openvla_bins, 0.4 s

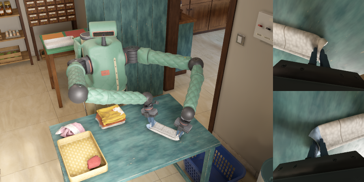R 111 235 1969, 20 89 41, 80 10 -59, 10. L 290 300 1866, -18 75 63, 80 48 -34, 11. Base. Camera 1282, -1 -84 -54

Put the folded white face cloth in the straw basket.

126 105 112 132 125 134 13 125 105 113 123 132 123 14 128 128 128
